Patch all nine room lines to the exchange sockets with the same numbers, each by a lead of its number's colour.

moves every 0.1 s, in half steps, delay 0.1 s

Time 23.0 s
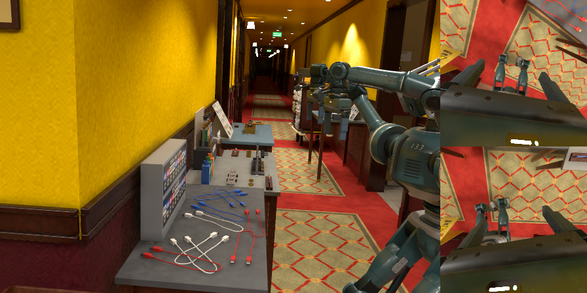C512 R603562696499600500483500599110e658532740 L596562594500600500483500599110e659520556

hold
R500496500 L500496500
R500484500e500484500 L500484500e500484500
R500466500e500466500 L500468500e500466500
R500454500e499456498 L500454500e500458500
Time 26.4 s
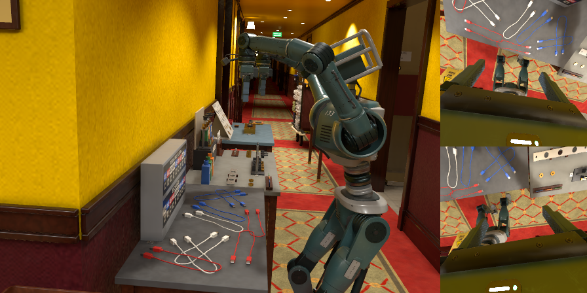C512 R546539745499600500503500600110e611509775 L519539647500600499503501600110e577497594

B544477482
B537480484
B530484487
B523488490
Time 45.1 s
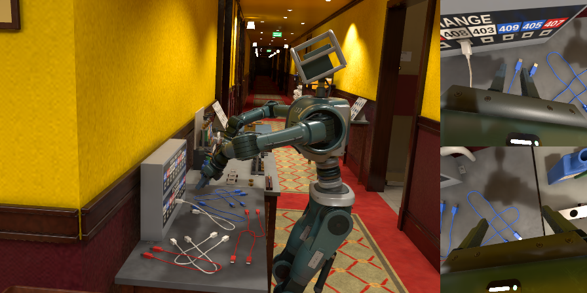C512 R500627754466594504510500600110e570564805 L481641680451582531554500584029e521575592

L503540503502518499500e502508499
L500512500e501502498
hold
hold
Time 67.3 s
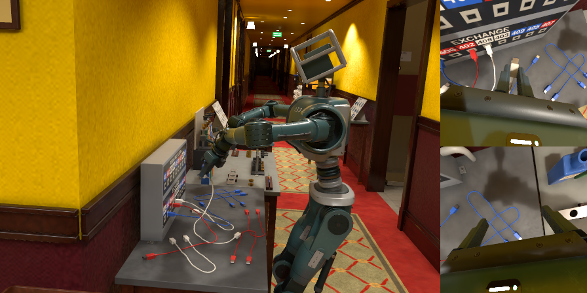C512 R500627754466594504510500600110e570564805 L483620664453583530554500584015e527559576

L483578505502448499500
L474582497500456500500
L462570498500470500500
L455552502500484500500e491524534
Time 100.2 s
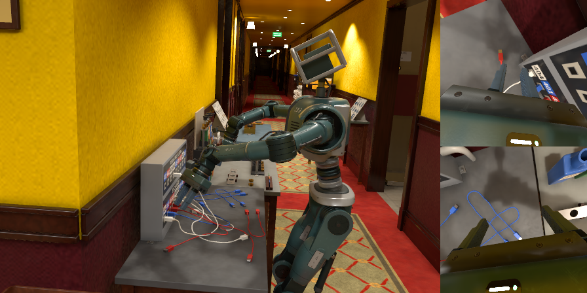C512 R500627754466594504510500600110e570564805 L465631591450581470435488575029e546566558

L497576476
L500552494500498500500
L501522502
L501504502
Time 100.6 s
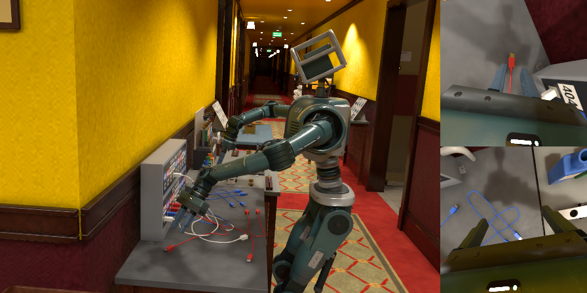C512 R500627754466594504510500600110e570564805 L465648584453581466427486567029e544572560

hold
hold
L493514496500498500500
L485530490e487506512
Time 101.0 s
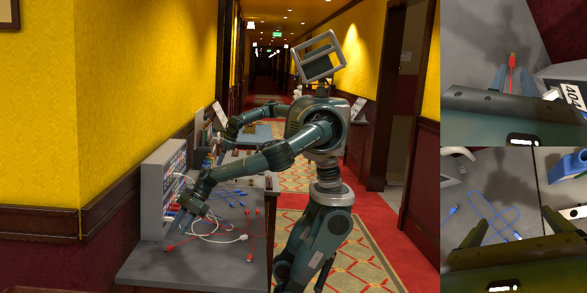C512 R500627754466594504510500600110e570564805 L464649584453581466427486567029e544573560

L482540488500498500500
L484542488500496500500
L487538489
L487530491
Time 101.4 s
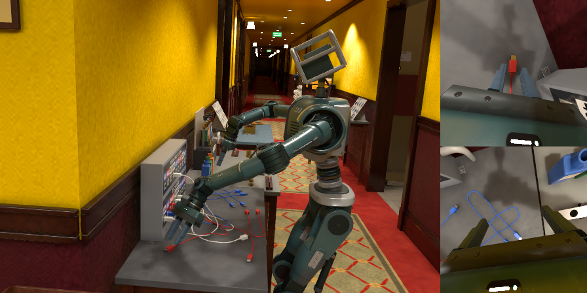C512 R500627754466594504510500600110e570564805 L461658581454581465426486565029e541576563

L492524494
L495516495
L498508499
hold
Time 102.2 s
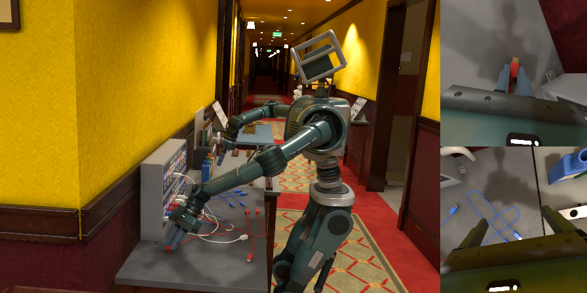C512 R500627754466594504510500600110e570564805 L459662580454582465426486565015e539579565

hold
hold
L505484503
L508464506
L506442507498504501500
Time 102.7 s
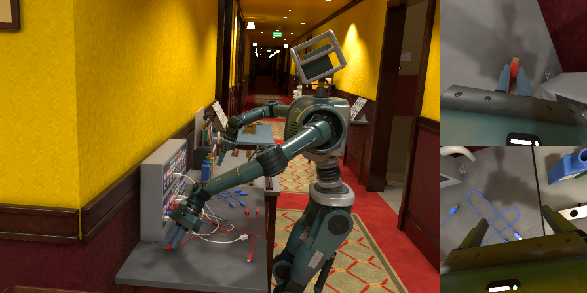C512 R500627754466594504510500600110e570564805 L460660581454582465426486565015e540578565

L507426509498512499500e520460474
L507412511497526497500e528452467
L507404517496538495500e536454465
L515408537495548495500e537462469
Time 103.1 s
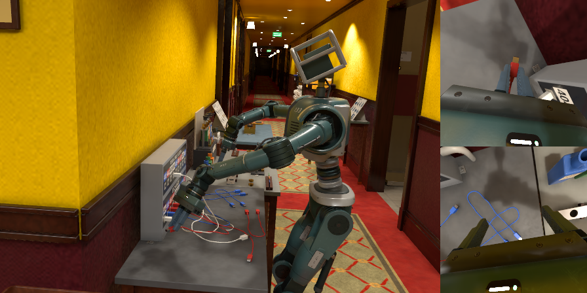C512 R500627754466594504510500600110e570564805 L461643583450582471436488576015e544570559

L525416561493554496500e534466474
L533426576493554496500
L537436583493554496500
L536444584493552498500
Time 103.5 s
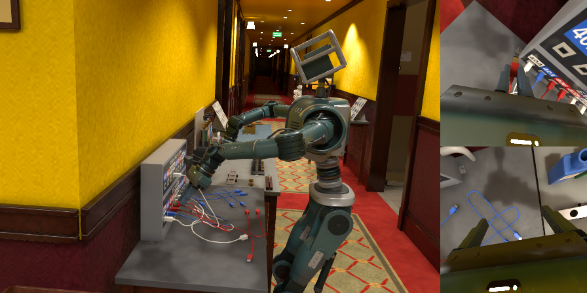C512 R500627754466594504510500600110e570564805 L469623599444582490476495597015e553562553

L527450582493548498500
L502460574495540497500
L478474562496532499500
L465490537498518501500
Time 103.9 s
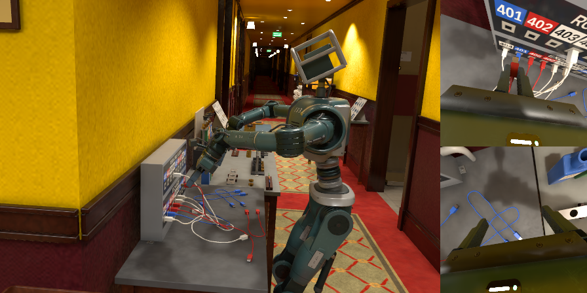C512 R500627754466594504510500600110e570564805 L471614614444583503505499600015e551560554

L464502514500506500500
L478504502
hold
hold
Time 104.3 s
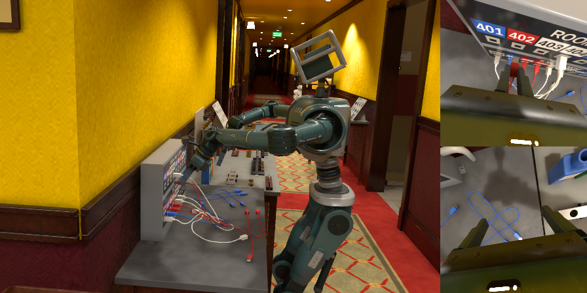C512 R500627754466594504510500600110e570564805 L465614617444583506510500599015e545560557

hold
L488500501e491494505
L478500502e486494508
L478500502e486498510
L484500500e489500507
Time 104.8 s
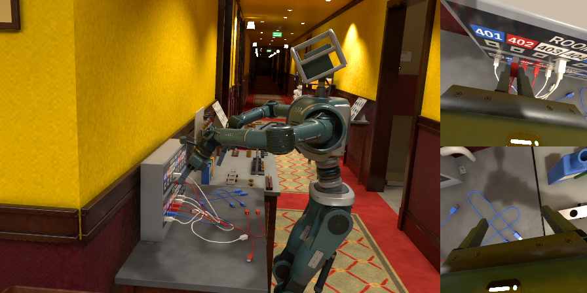C512 R500627754466594504510500600110e570563805 L463614617444583506510500599015e544559559

L486500502e491500507
L484502500e491502505
L482502501e490502509
L480500501e488500510
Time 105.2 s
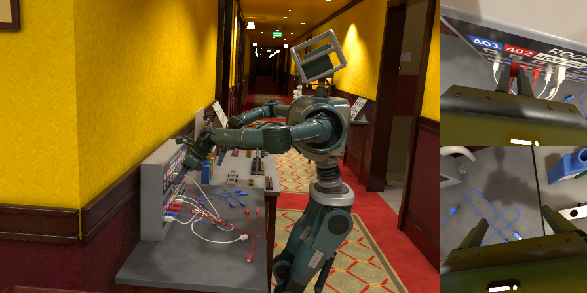C512 R500627754466594504510500600110e570563805 L459614618444583506510500599015e542559560

L471500502e485500513
L468500503e483500513
L471500502e489500511
Le493500506
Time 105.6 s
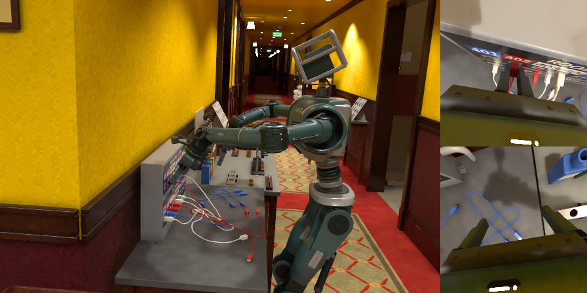C512 R500626754465594504510500600110e570563805 L456614618446584506510500599015e539559563

hold
hold
L490500501
L500500500
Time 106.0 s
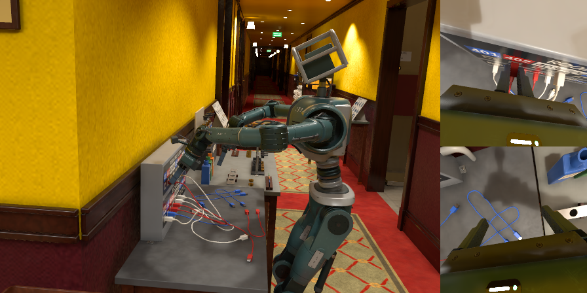C512 R500626754466594504510500600110e570563805 L456614618446584506510500599015e539559563

L502498499
L502498501
hold
hold
L502498501500500500514
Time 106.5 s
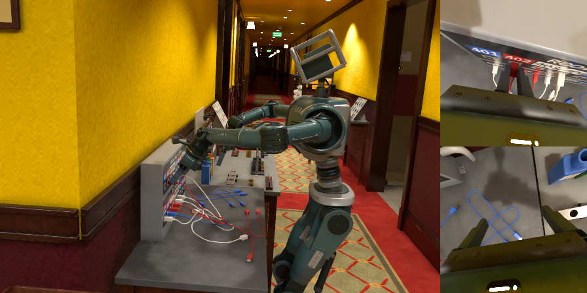C512 R500627754466594504510500600110e570563805 L456614618444583506510500599015e540559562

hold
hold
hold
L508486498
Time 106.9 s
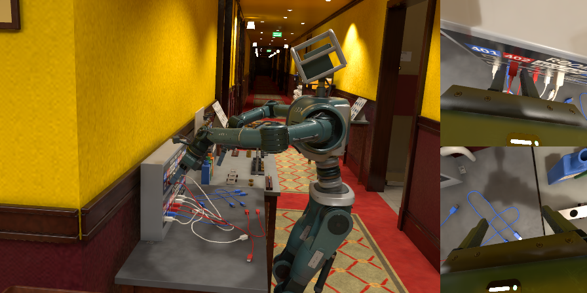C512 R500627754466594504510500600110e570563805 L457614618444583506510500600029e540559562

L524458497
L539440506500504500500
L551438525500512500500
L550458553500522500500
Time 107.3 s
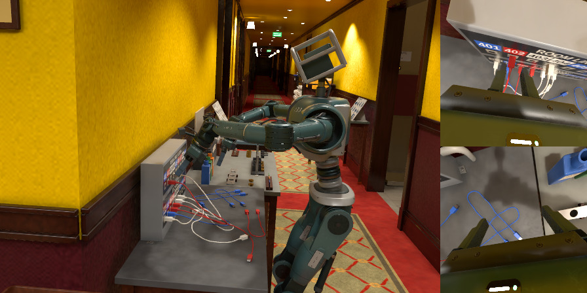C512 R500627754466594504510500600110e570563805 L465603620444583508514500599029e544556558

L541494582500534500500e487490512
L532522599500540500500
L527534605501540502500
L527538605500540500500
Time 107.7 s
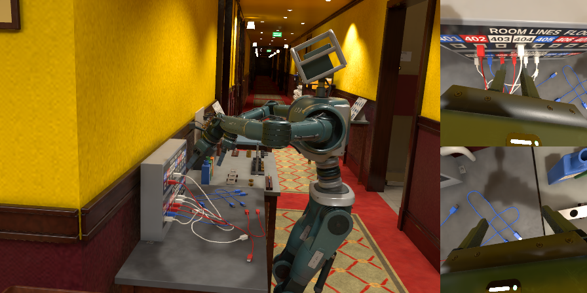C512 R500627754466594504510500600110e570564805 L472604638448582521538500593029e541555561

L526538601500540500500e459512538
L526540603502540499500e458514543
L526540601502540499500e456516550
L525542599500540500500e460518550
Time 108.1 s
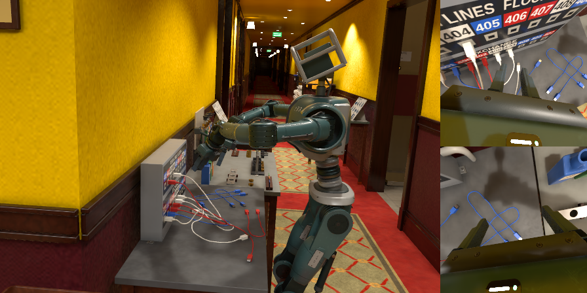C512 R500627754466594504510500600110e570563805 L478613661457582537564500577029e532558570

L525544597501538502500e460520559
L525554591501536502500
L522568579500532500500
L517582562502524499500
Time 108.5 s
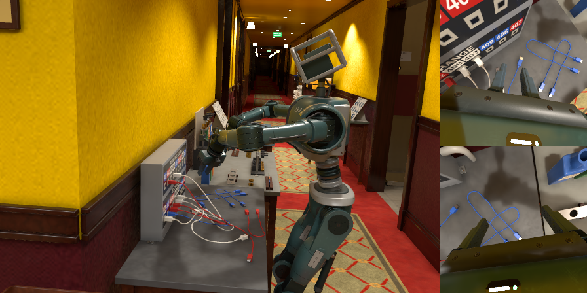C512 R500627754466594504510500600110e570563805 L484624681468582547583500555029e523563583

L511592539502516499500
L507592519500510500500e495546528
L504578507e499536519
L500550500
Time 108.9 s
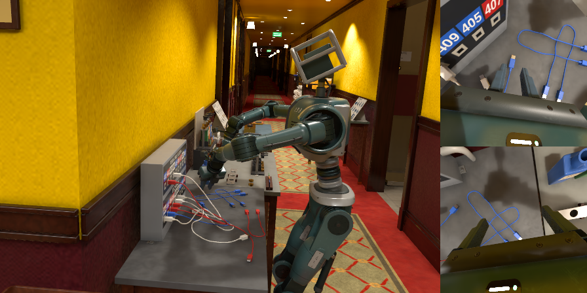C512 R500627754466594504510500600110e570564805 L486644689474582551589500545029e520574592

L499522498
hold
hold
hold
L496516507
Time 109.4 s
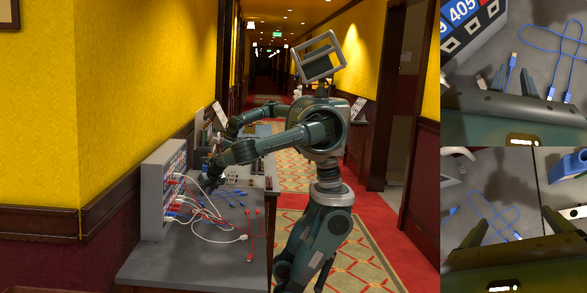C512 R500627754466594504510500600110e570564805 L486648689474582551589500546029e521578593

L492532515
L491540519500502500500
L488540518
L490538517
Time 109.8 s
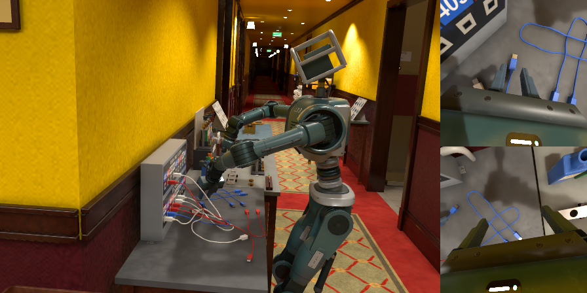C512 R500627754466594504510500600110e570564805 L485654692474582551589500545029e520581597

L493532512
L496524507
L497516505
L499508502
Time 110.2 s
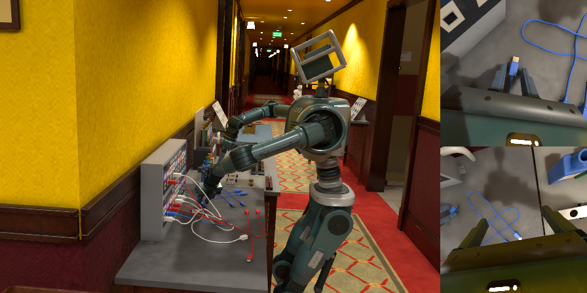C512 R500627754466594504510500600110e570564805 L483661695475582551589500545029e520585602

hold
hold
L500498500500500500471
hold
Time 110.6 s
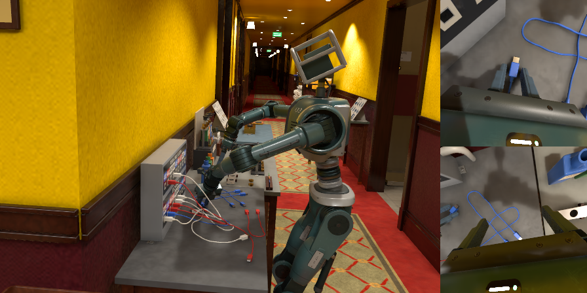C512 R500627754466594504510500600110e570564805 L483662695474582551589500545028e520586602

L498500501
hold
hold
hold
L503482497
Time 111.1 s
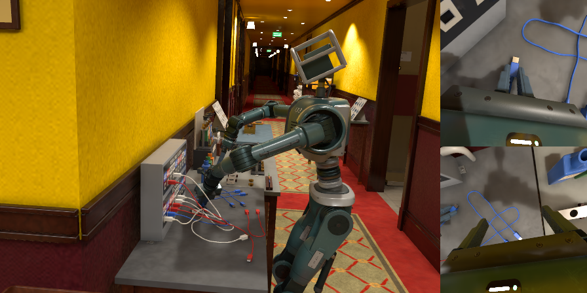C512 R500627754466594504510500600110e570564805 L483662695474582551589500545015e520586602

L506462492
L508444490e494464479
L512430490e494452472
L520416488
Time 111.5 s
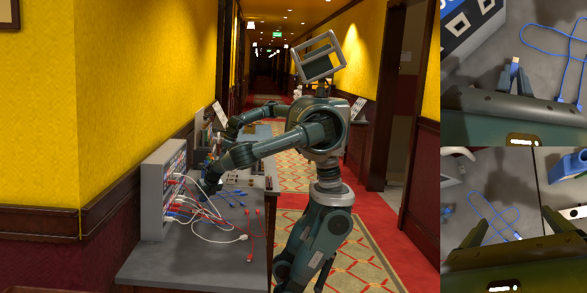C512 R500627754466594504510500600110e570564805 L484655694474582552589500545015e520581599

L525406485500498500500
L526408468500490500500
L525414447500482500500
L522422428502474499500
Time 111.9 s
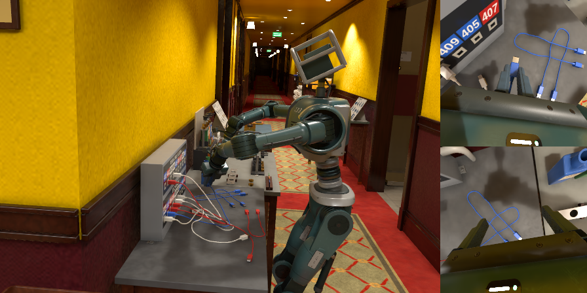C512 R500627754466594504510500600110e570564805 L490633688471582550587500550015e522569587

L518432414502470499500e539464429
L514442407500468500500e545464430
L510450402499466498500
L503454398500466500500
